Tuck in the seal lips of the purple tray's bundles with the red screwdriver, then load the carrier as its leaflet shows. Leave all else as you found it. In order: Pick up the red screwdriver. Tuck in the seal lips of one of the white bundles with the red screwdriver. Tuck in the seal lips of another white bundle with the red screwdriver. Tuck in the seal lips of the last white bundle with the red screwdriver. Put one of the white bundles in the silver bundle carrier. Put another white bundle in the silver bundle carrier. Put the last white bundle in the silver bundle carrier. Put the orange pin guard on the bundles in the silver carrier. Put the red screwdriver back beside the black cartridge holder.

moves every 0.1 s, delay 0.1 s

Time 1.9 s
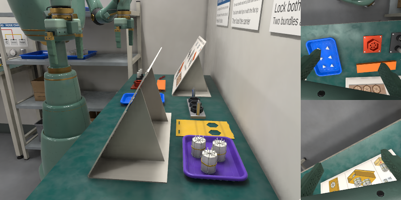C520 R432531439500600500539500592110e362459439 L470529536500600500540500592110e429494593

hold
R500499500
Re499502499 L500503500e500504500
Re499504498 L500507501e500508500
R499499500e498506497 L500511501e499512500
Re498507496 L500513500e500514500
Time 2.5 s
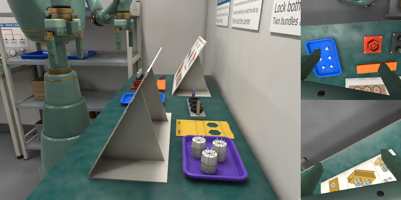C520 R432531439500600500539500592110e362460439 L470532536500600500540500592110e429495593

Re498508496 L499515500e500517499
Re499510496 L500517500e500519499
Re499511495 L500519500e499521499
Re499511495 L500520500e500522499
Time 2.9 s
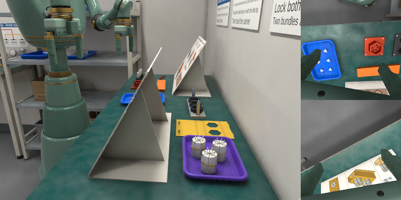C520 R432531439500600500539500592110e361464437 L470539536500600500540500592110e429502593

Re499512496 L499520500e499522499
Re499512496 L499520500e500521499
Re500511496 L500520501e500521500
Re500510496 L500518501e500520499
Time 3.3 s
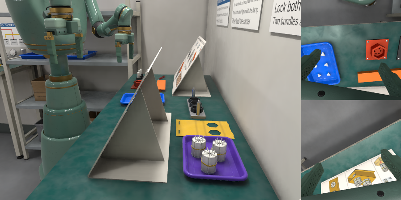C520 R432531439500600500539500592110e360469435 L469548536500600500540500592110e429512592

Re500510497 L500516500e499517499
R500500501e500508498 L499513500e500514499
Re500506498 L499509500e500511500
R500501501 L500506501e500508500
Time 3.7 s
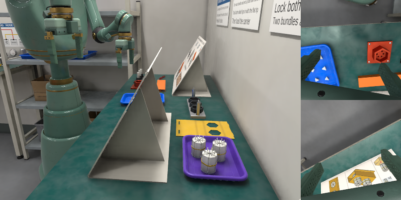C520 R432531439500600500539500592110e360473434 L470554536500600500540500592110e429519592

L500503500e500504500
hold
R499500500
hold
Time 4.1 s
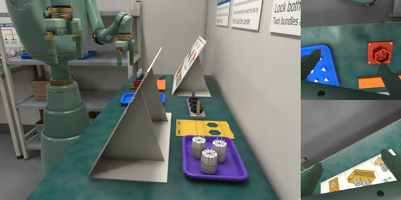C520 R432531439500600500539500592110e360474433 L470555536500600500540500592110e429521592

hold
R507500499499501497500 L504501506500497500460
R517500498498502492500 L509501514500492500460
R533499495496503485500 L517503525500485500460
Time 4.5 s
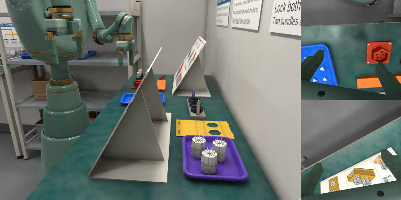C520 R434531438503600499540500592110e360474433 L471555537500600500537500593083e429521592

R548497493494504478500 L524504536500478500464
R561492492492503472500 L531505546500472500500
R568485492490502467500 L535505552500469500500e507504521
R570476494489499464500 L537505554501467500500e511502522
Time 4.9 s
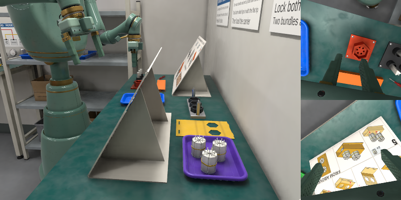C520 R455529435534593490543494590110e364479435 L482557553500600499503501600034e429523598

R568468498487495463500 L538505555501467500500
R563460504486491463500 L537506554501467500500
R558453510484488464500 L537506554501467499500
R550449519483486465500 L537505554500467499500e519494523
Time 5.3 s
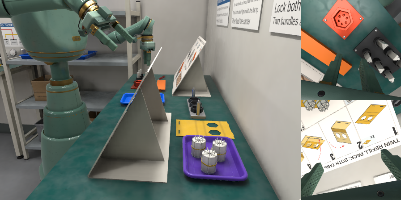C520 R483516435576562481531491595110e369486439 L498560576499600500456500590034e434523606

R543446529482484466500 L537506554500467499500e521492524
R535446538481481468500 L534510549500470499500e520491522
R527448545481479469500 L529515543501474499500e518491520
R517452552482478471500 L521524531501482499500e514492518
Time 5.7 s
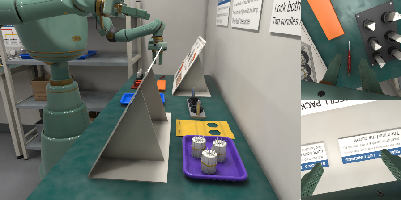C520 R500494448598517494505508600110e374492444 L513564598500600499420500561034e443520615

R508457559482476473500 L513530519500489499500e509495515
R498466565482472476500 L505528509500494499500
R488476569482469479500 L501520503
R478489567482467484500 L500510500
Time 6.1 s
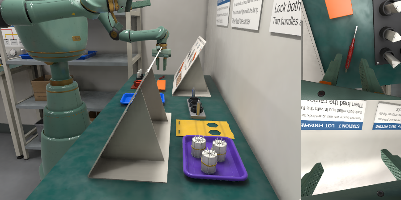C520 R503478473594484530477536590110e379492445 L518575605499600500412500547034e447517621

R471504563483466490500
R470518551484469499500
R472526540485474504500
R480523525489482506500
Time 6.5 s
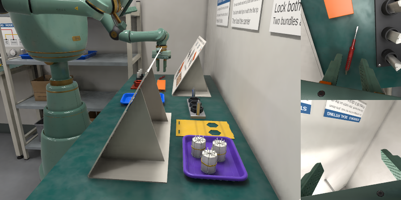C520 R492481497569487571447558562110e384481441 L518577605500600500412500547034e447517622

R488516515493489505500
R494507508496495503500
hold
R499500501
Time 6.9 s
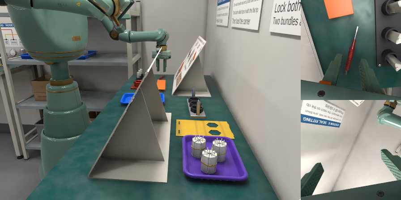C520 R488487503560498580436559549110e386475440 L518577605500600500412500547034e447517622

hold
L500500500
L501502504
L502505508500499500500
L502514506
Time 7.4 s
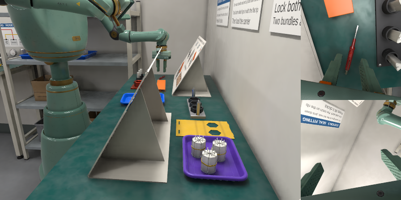C520 R488487503559498580436559549110e386475440 L518577606500600500412500547034e447517622

L501522502
L500522501
L499516501
L499509501
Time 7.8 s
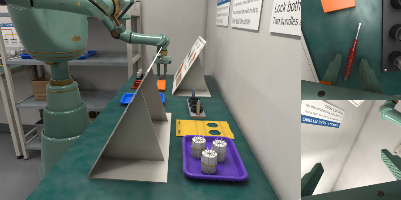C520 R488487503559498580436559549110e386475440 L519586607500600500412500547034e449516623

hold
L500499500500500500500
hold
hold
L500501500
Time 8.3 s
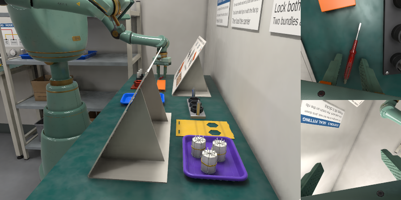C520 R488487503559498580436559549110e386475440 L519587607500600500412500547034e450516623

L500502500
L499503500
L499502500
L500501500
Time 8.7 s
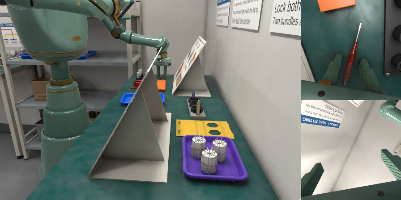C520 R488487503559498580436559549110e386475440 L518588607500600500412500547034e450516622

L500500500
hold
L499500500500499500466
hold
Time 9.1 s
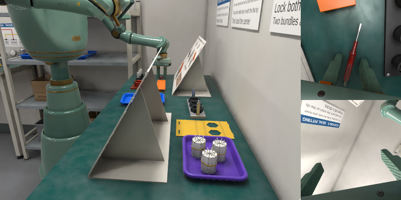C520 R488487503559498580436559549110e386475440 L519588607500600500412500547034e450516622

L500499500500500500500
hold
hold
hold
L500494501
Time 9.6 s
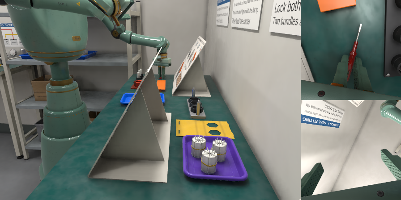C520 R488487503559498580436559549110e386475440 L519588607500600500411500546012e450516622

L500485501
L499472500
L499462499
L499457500
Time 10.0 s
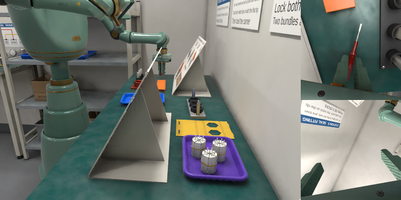C520 R488487503559498580436559549110e386475440 L519580607500600500411500546012e448517623

L500457500e501500495
L500468500e503498496
L500479500
L500490500
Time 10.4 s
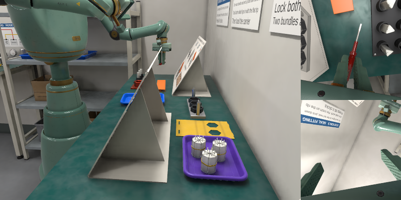C520 R488487503559498580436559549110e386475440 L519564607500600500411500546012e447517621

hold
hold
hold
B500498502
B501494507
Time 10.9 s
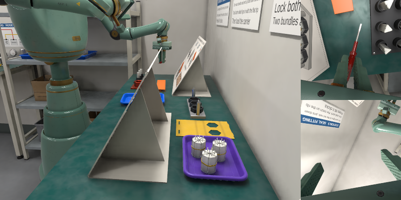C520 R488487503559498580436559549110e386475440 L519563607500600500411500546012e448517620

B503487515
B504480523
B506473531
L499499499 B508466538
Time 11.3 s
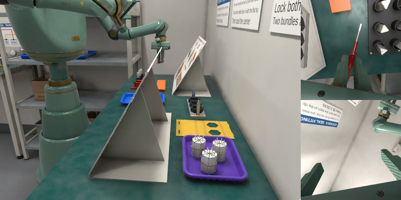C520 R489487503556498583434559546110e390475436 L516563609500600500410500543012e445517618

B509459545
B510454552
B512450557
B513446562
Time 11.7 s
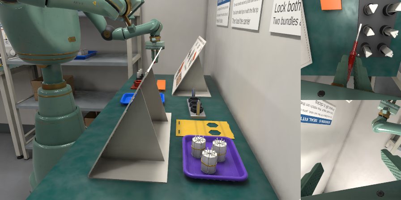C520 R494487502545498589429559537110e405475422 L506563610500600500405500530012e435517611

B514442566
B516438570
B516436573
B516434575
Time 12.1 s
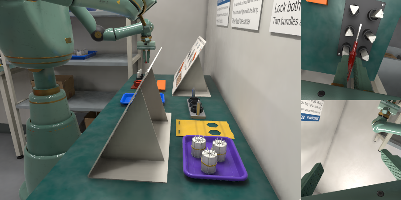C520 R501487502527498596423559523110e429475407 L493563610500600500401500512012e422517597

B517433576
B517434574
B517435574
B516437572
